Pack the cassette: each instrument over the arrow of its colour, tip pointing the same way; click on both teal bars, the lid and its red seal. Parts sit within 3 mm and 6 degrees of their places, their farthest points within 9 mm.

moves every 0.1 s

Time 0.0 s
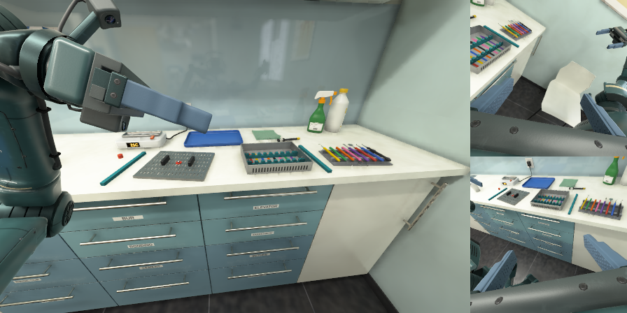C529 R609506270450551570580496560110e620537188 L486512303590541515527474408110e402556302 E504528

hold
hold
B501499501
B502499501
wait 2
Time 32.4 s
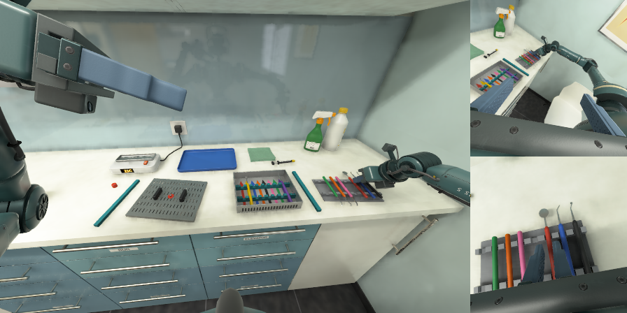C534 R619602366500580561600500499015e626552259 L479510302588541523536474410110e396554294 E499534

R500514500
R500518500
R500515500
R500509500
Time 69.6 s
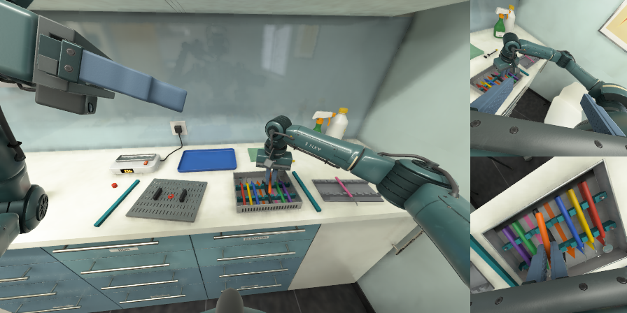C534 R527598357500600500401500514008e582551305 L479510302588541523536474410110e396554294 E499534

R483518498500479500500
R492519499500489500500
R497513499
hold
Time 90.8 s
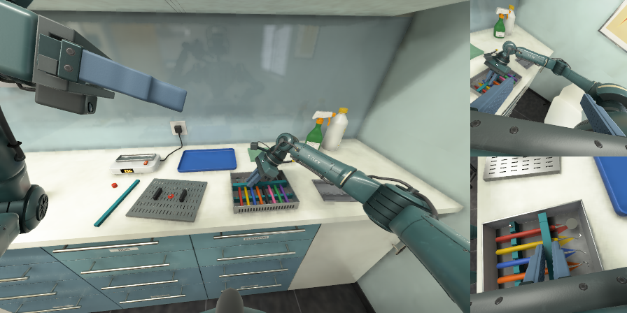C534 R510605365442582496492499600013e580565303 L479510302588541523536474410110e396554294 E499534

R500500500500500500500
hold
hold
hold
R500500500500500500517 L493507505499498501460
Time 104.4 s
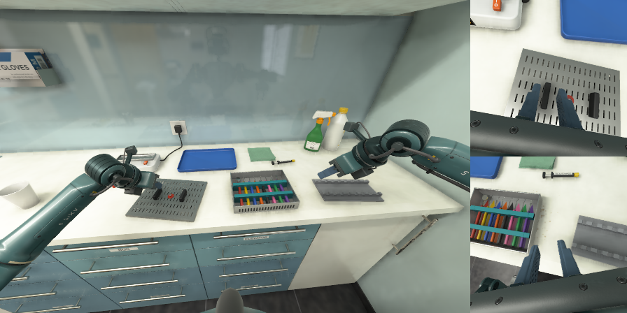C534 R569578348476584549590500545030e626548261 L422600356505581558600500491028e383583264 E499534

hold
hold
L500510500
L500520500500500499500
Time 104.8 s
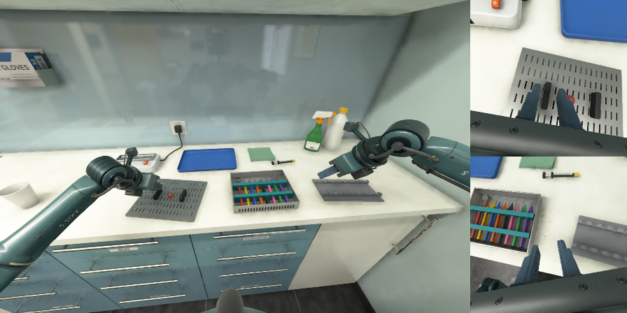C534 R569578348476584549590500545030e626548262 L422602356505581558600500490028e383583263 E499534

L500524499
L499520500
L500512500
hold
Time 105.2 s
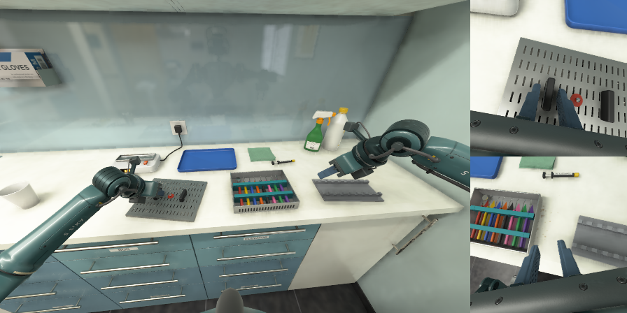C534 R569578348476584549590500545030e626548261 L422609356506581558600499491028e384585260 E499534

hold
hold
L500500500500499500472
hold
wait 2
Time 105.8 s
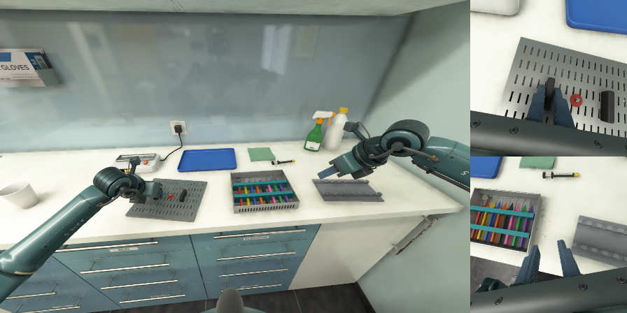C534 R569578348476584549590500545030e626548261 L422609356505581558600499492012e384586261 E499534

hold
hold
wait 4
L500495500
L500485500
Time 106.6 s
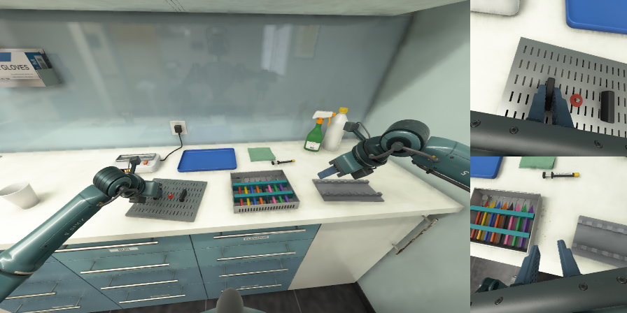C534 R569578348476584549590500545030e626548261 L422608356505581558600500491011e384585261 E499534

L500470500
L501458500
L507458500
L518468501500499500500
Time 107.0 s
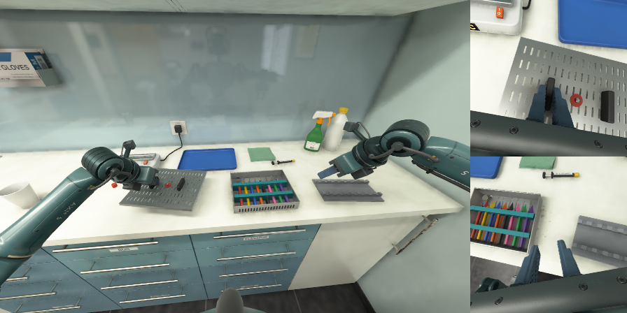C534 R569578348476584549590500545030e626548261 L424593356505581558600500492011e383581266 E499534

L533482502500498500500
L546492503501497500500
L555497503501497500500
L559498502501497499500e533501531
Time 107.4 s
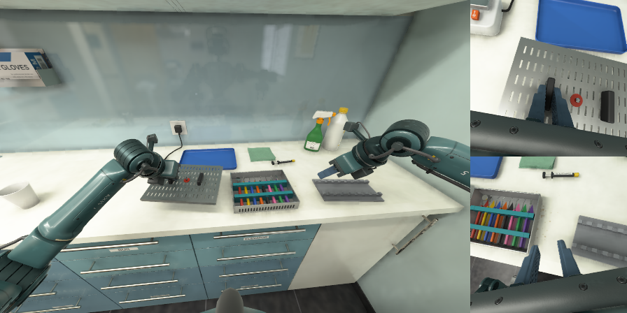C534 R569578348476584549590500544030e626548261 L443590357502581559600501496011e394583277 E499534

L560499502500497498500e526487533
L560499502500497499500e522474535
L559499503500497499500e527472535
L560499502500497499500e532470534
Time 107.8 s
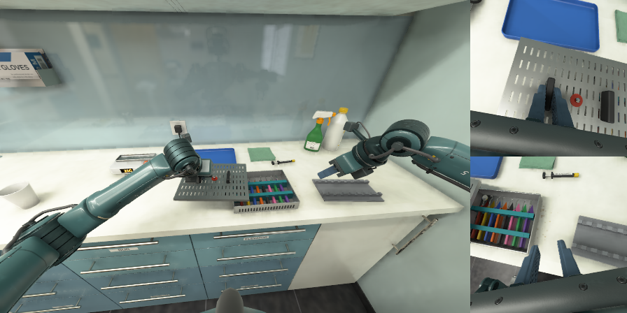C534 R569578348476584549590499544030e626548261 L468590358499581559600500501011e405575291 E499534

L560499502500497499500e538472531
L559498503501497499500e543472528
L559499503501497499500e547473524
L558498502500497499500e551478518
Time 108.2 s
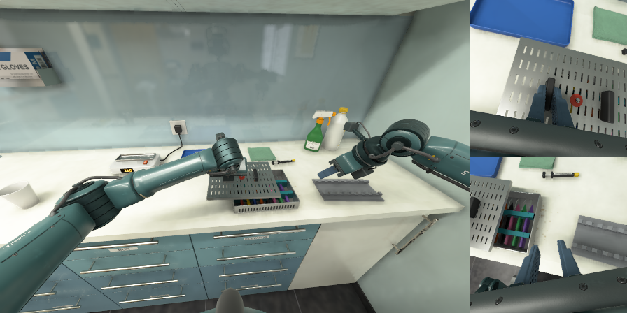C534 R569578348476584549590500544030e626548261 L493589360495580560600501506011e423563303 E499534

L552500502500497499500e547481512
L543505501e540486507
L528511501501499499500
L514516500
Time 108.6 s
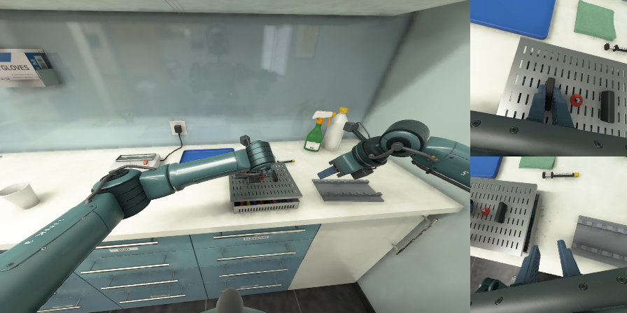C534 R569579348476584549590500545030e626548261 L508593360494580560600500510011e439558307 E499534

L505515500
L501507500
L500500500500500500500
hold
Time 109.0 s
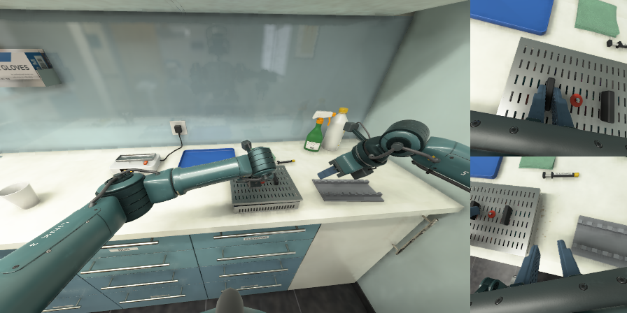C534 R569578348476584549590500545030e626548261 L509596360494580560600501509011e441560306 E499534

hold
L500505500
L500510500
L500512500
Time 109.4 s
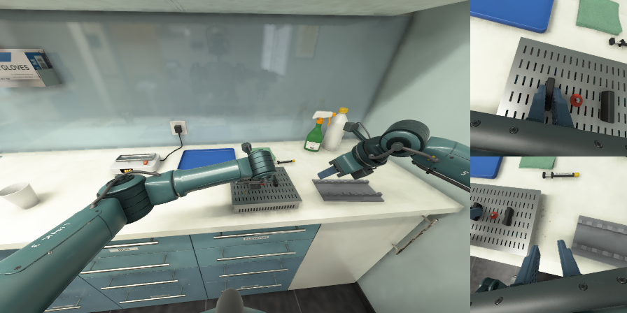C534 R569579348476584549590500545030e626548261 L509598360494580560600501509011e441561306 E499534

L500511500
L500512500
L500514500
L500517499
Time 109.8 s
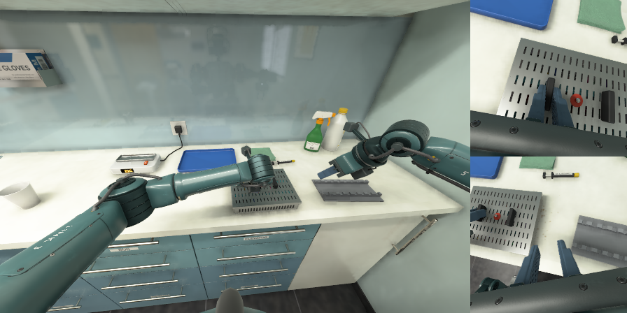C534 R569578348476583550590499545030e626548262 L509601361494579561600500510012e441562306 E499534

L500522499500500500500
L500523499
L500521499
L500513499
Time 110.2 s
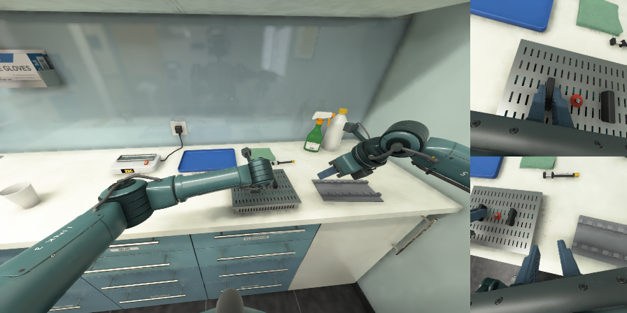C534 R569578348476583550590499545030e626548262 L510601362494577563600499510012e441563306 E499534

L500505499
L500503499
hold
L500502499
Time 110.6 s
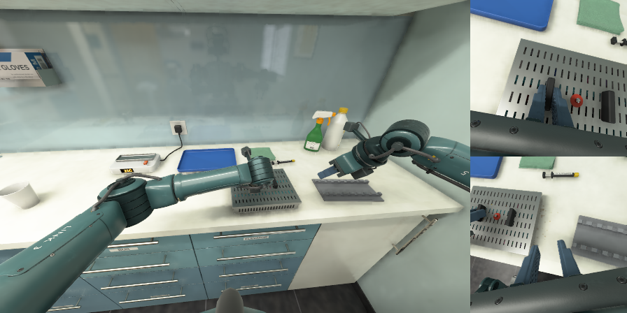C534 R569578348476584549590500545030e626548262 L509601361494578562600500510011e440563305 E499534

hold
L500500500500500500500
hold
hold
hold
L500499500
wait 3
L500499500500500500523
L500500500
